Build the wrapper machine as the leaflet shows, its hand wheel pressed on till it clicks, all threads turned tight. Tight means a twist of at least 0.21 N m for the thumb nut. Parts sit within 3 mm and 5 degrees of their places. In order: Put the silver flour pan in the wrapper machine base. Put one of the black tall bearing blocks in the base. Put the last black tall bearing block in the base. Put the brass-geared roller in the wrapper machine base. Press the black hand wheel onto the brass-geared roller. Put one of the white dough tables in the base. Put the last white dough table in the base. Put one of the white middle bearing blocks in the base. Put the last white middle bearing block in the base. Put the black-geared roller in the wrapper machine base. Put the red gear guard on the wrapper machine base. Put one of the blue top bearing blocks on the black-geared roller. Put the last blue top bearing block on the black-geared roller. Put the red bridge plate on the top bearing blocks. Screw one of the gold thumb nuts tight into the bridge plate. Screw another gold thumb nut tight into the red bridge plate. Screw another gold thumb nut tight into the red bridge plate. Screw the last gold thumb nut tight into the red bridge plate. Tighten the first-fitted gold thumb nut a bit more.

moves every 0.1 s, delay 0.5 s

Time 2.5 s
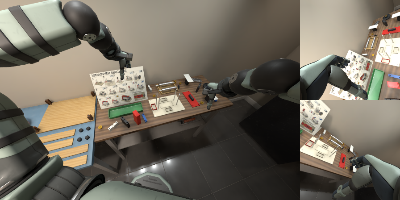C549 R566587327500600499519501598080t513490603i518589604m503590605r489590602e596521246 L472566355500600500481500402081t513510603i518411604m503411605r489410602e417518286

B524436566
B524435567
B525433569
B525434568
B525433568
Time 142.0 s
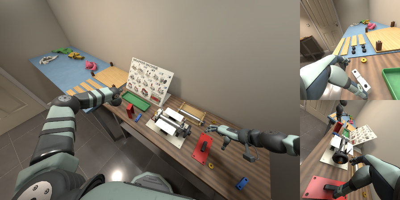C549 R581624293484599494451498587080t513491604i520588605m505589605r492534555e624583214 L428652385508583555599500485081t513511603i520411604m505410605r492466555e417578312

R521499481502489496500e500478488 L499500500
R512499489502493498500e501487495
R504499496501496499500e500493499
Re501497502
R499499499
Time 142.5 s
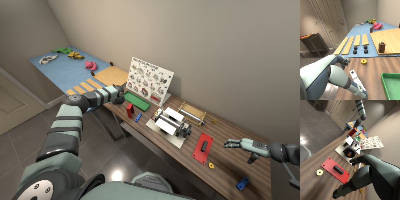C549 R599624277496600498427498568080t513491604i520588605m505589605r492534555e621587203 L429652387503582557600501493081t513511603i520411604m505410605r492466555e423580314

hold
hold
hold
R498500499
R497500499 L498499499
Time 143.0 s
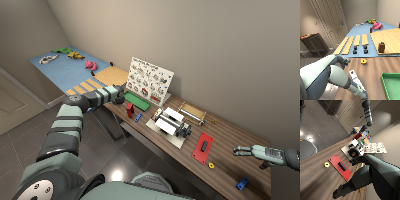C549 R606624272499600500419499558080t513491604i520588605m505589605r492534555e621581199 L429652387503582557600501493081t513511603i520411604m505410605r492466555e423580314

hold
hold
hold
L499502499
L499505499500499499500
L500512499
